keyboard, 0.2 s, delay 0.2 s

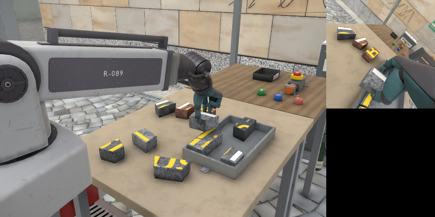R 126 421 879, -2 100 1, 52 0 85, 50, tips 15 14 122, 24 79 123, 7 79 123, -8 29 65, -17 31 57. Base. Camera 533, -1 41 91, 100 2 0

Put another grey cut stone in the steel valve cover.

> d46 f1 w5 e21 x15
